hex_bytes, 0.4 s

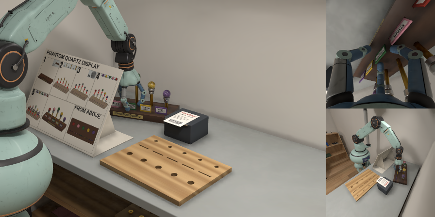R -124 634 1577, 8 100 4, 30 -6 95, 50, tips 0 -33 146, 28 17 146, -29 16 146. Base. Camera 683, 0 38 92, 100 -1 0

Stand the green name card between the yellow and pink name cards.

7FD8027D1800800800A60800800800800800800800800800800800800
